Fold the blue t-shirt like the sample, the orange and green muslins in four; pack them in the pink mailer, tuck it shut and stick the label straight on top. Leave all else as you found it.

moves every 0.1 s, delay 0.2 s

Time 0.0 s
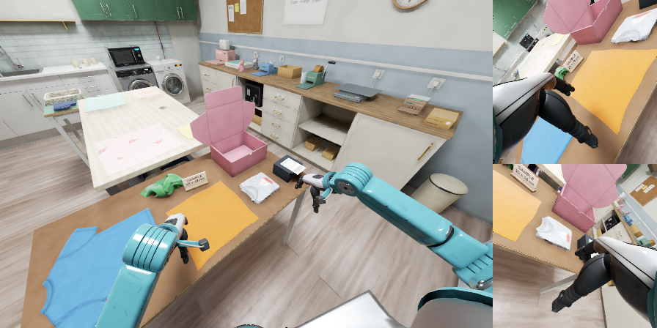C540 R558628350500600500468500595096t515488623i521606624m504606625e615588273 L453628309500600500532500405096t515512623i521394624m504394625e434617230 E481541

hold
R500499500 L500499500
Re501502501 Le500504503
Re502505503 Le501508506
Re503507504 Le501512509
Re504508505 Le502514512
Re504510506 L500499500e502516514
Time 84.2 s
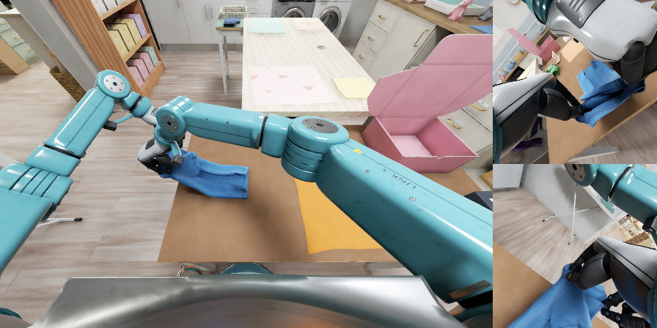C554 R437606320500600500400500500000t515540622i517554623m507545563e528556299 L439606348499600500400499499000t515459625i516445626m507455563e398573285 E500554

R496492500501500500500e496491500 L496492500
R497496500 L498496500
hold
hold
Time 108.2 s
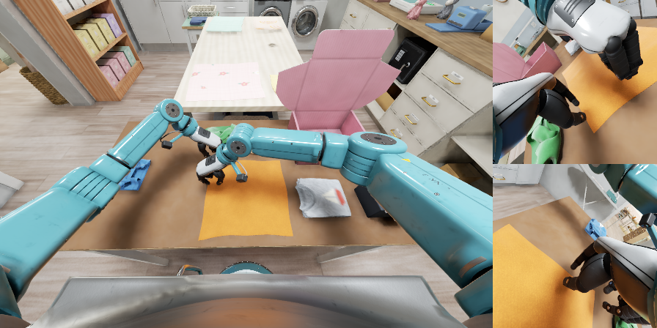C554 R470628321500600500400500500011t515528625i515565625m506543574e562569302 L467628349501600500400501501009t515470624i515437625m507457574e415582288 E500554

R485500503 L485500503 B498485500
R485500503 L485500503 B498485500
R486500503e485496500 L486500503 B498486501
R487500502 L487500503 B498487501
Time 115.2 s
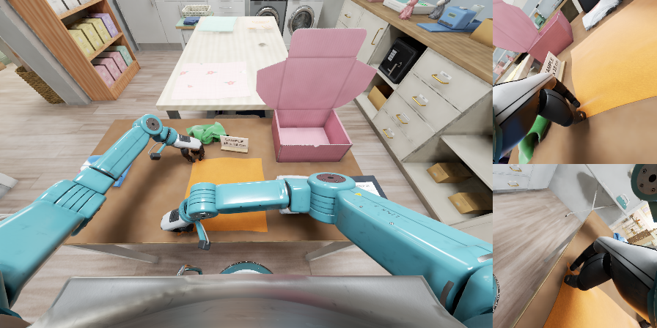C554 R451640285500600501400500499002t515535624i515561626m506543574e548587290 L449640356500600500406500467003t516467625i516442626m507457574e409586283 E500554

Rt500504500i501494500 L501503500t499493499i500505500
Rt500504500i501493499 Lt499494499i501506499
Rt500505500i501493499 Lt499498499i501506498
Rt500506500i501493498 Lt500493498
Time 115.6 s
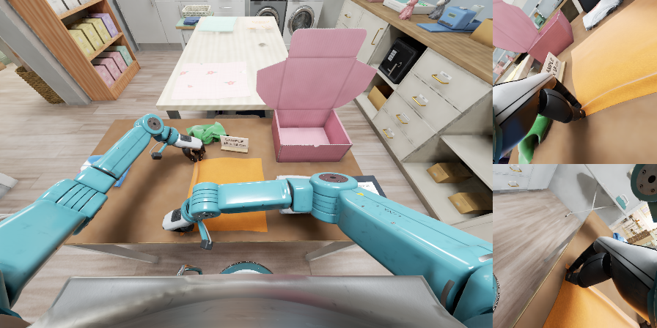C554 R452640285500600500400500499000t515539625i516555626m506543574e548587290 L450640356500600500406500467000t516463625i516447626m507457574e409586283 E500554

R501504500t500505499i501495499 L500503500t500486495i502511496m500500498
Rt501511496i502488496m500500498 Lt501480493i503517493m500500497
Rt502518493i504481493m500500497 Lt501479492i503518492m500500497
Rt502520492i504479492m500500497 Lm500500497
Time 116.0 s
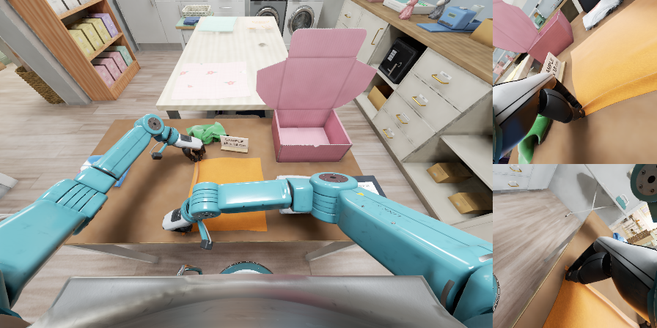C554 R452640285500600500400500499000t515540625i516554626m506543574e548587290 L450640356500600500406500467000t516462625i517449625m507456572e409586283 E500554

Rm500500497 Lm500500497
Rm500500497 Lm500500497
Rm500500497 Li501517493m500500497
Rm500500497 Lm500500497
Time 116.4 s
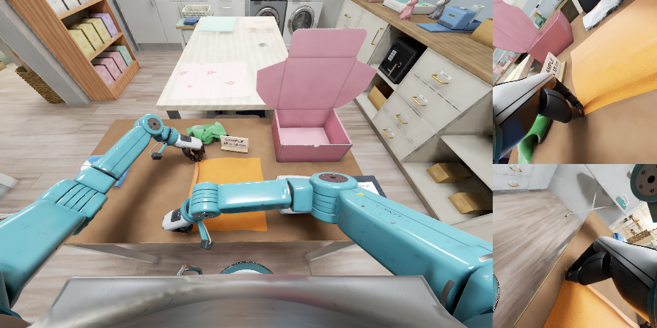C554 R452640285500600500400500499000t515539625i516552626m506543571e548587290 L450640356501600500405500467000t514461625i519450625m507456569e409586283 E500554

R502503500m500500497 L499501500m500500497
R502500500m500500497 L500498500m500500497
R503496501m500500497 L501493500t505480493
R504490501499500500500m500500497 L503487500501500501500i503517492m500499498
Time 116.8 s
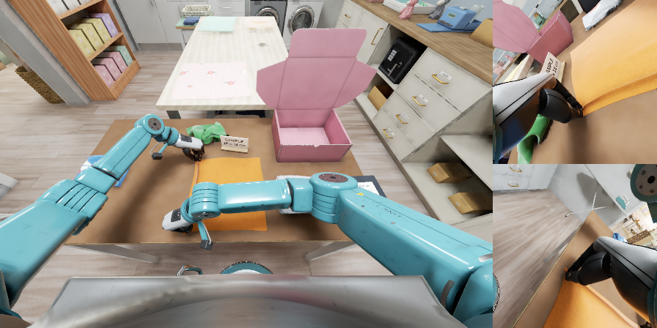C554 R452639285500600500400500499000t515539625i516552626m506543567e548587290 L450640356500600500405500467000t512461624i517450625m507456566e409586283 E500554

R505485501m500501498 L504483500
R507482500m500501498 L507481500t505479493
R509481501m500501499 L509481500t505480493
R511481501m500501499 L511481500i502518492
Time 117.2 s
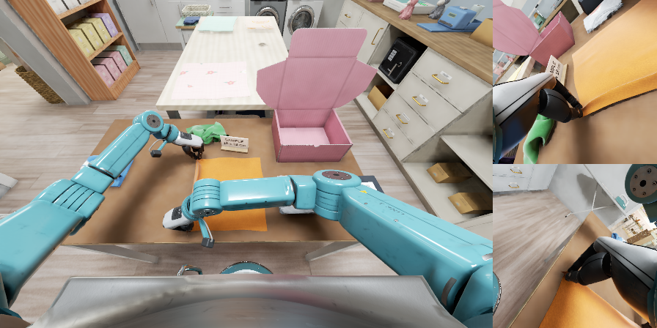C554 R454635285500600500400500499000t515539625i516552626m507544564e551585292 L451634356499600500405499467000t512460624i518450625m507455563e408584283 E500554

R512482500 L513482500
R513485501 L514484500
R512488501 L514487500
R510492500 L511491500
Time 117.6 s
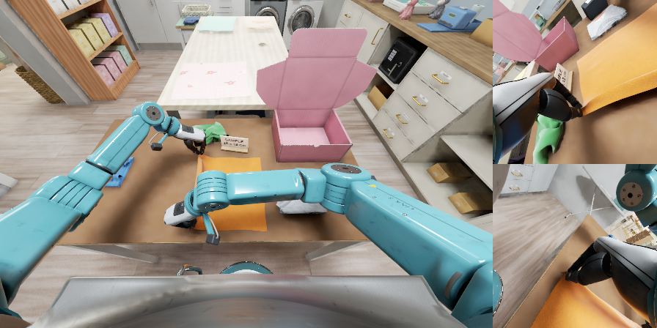C554 R459627285500600500400500499000t515539625i516552626m506545563e555583294 L456626355499600500406499467000t511459624i517449626m507455563e408583285 E500554

R506494500 L507495500
R503497500 L503498500
hold
hold
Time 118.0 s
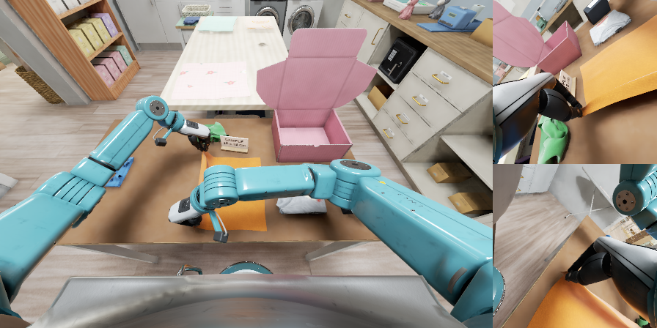C554 R463623285500600500400500499000t515539625i516552626m506545563e558582295 L460623356499600500406499467000t511459624i517449626m507455563e409582286 E500554

R503497500500500501500 L504498500
R507494500500500502500 L508495500500500502500
R512491500500500504500 L513492500500500504500
R517490500500501505500 L517490501500500505500
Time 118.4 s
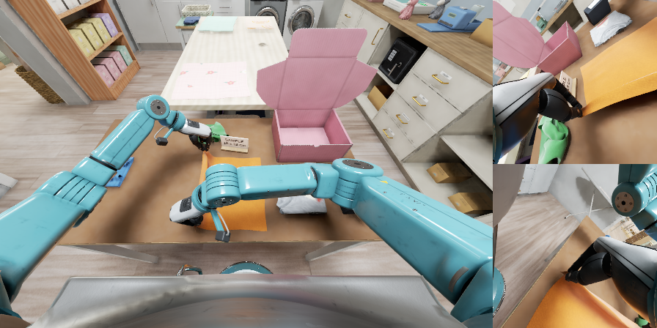C554 R464622285499600500400499499000t515539625i516552626m506545563e560581295 L462622355498600500405499467000t511459624i517449626m507455563e410582286 E500554

R520490500500501506500 L521489501500500506500
R523490500500500507500 L524490500500500507500
R524492501500500507500 L525492500500500507500
R524494500500500507500 L525494501500500507500
